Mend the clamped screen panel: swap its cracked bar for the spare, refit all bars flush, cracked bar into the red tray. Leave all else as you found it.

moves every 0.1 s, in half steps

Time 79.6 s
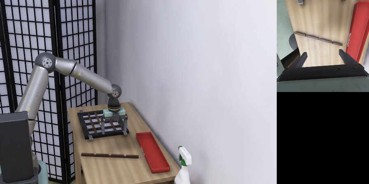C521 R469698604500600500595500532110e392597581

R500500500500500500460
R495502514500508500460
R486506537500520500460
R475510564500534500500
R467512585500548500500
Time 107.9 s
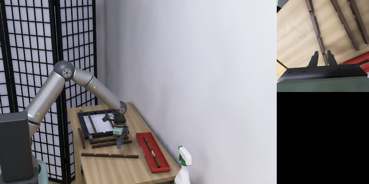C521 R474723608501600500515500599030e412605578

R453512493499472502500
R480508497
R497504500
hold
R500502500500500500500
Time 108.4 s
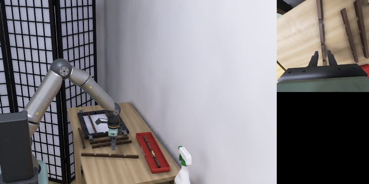C521 R468725607500600500503500600030e410603577

R500500500
hold
R500510500
R500528500e509512514
R500540500
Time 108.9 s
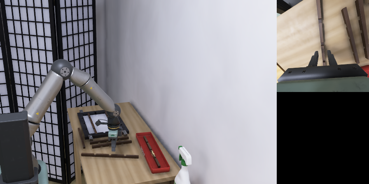C521 R468726607500600500503500600030e411605578

R500546500
R500542497
R501532498
R500520500
R500514500
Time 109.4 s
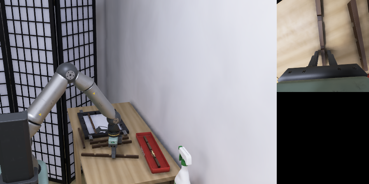C521 R468737606500600500503500600030e416609581

R500510500
hold
hold
R500500500502500501470
hold
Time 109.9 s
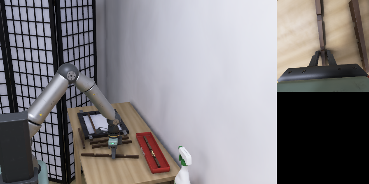C521 R468739607500600500503500600013e417610581

R500500500
hold
hold
hold
R500490500
R500480500
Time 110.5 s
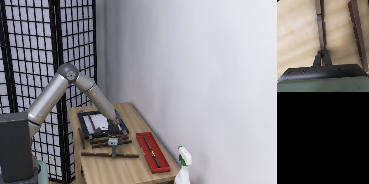C521 R468737607500600501503499600011e416609581

R500470500
R499460504500502500500
R492452524500508500500
R485452548501516498500
R477466572502524497500
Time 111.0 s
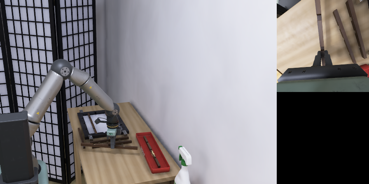C521 R466726614501600501512498599011e410605580

R472480589504532498500
R469494596504534498500
R469500599505534496500e468514554
R471500598505534496500
R469500596505534496500
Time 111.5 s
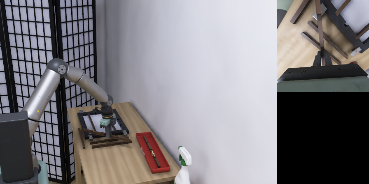C521 R457724641505600505543494590011e401607593

R469500596505536496500
R469498596505536496500
R471498598505534496500
R471500598505534496500
R469502596505534496500
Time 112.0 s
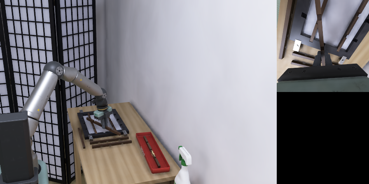C521 R449724667510599506570489570011e392615607

R469500596505534496500
R470500595505534496500e464548553
R471502598507536498500e465554554
R469508596507536498500
R472516589505532496500
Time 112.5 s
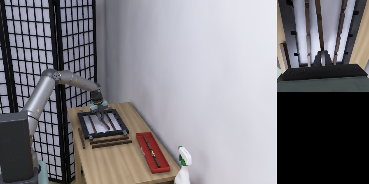C521 R440725694515599507589484542011e383629622

R480530567504526498500
R488536543504520498500
R494524518
hold
hold
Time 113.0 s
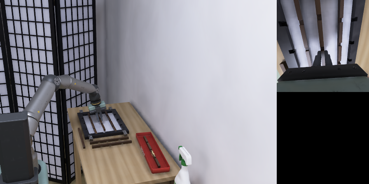C521 R438731702517598507593482531011e381639628

hold
R500502500
R502506501
R503508500
R501510498500502500500
R501510498
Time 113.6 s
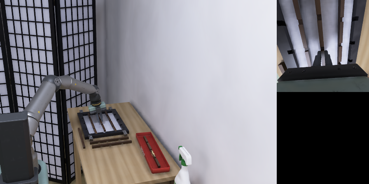C521 R438732702517598507593482531011e382640628

R501508496
R503504492
R503502492498500499500
hold
R500502497
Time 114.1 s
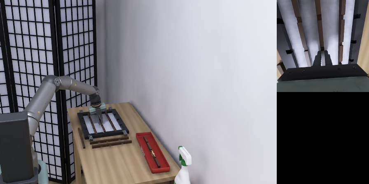C521 R438734701517598506593481531011e381640628

R496502499
R491504498499500502500
R490504497
R491504498497500508500
R494506498494500518500
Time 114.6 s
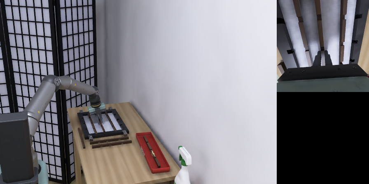C521 R437734700516599506594483531011e382640628

R496508499492500524500
R497510500493500520500
R499510502495500514500
R499510502497500510500
R500512500
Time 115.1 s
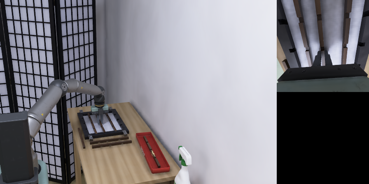C521 R437736701500600500595500532011e391647629

R500510500
R500506500
R500504500
hold
hold
R500502500500500500519
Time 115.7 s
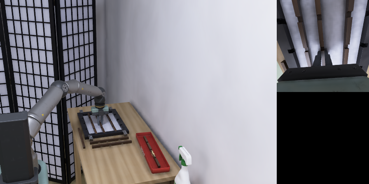C521 R437738701500600500595500532011e392648629

hold
hold
hold
R502494501
R502480501
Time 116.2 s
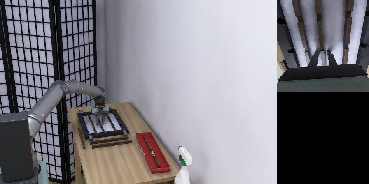C521 R438737701500600500595500532030e392648629

R498462493
R491444476504500501500
R483438455509500502500
R472454430514500505500
R465476412515500506500e472394433
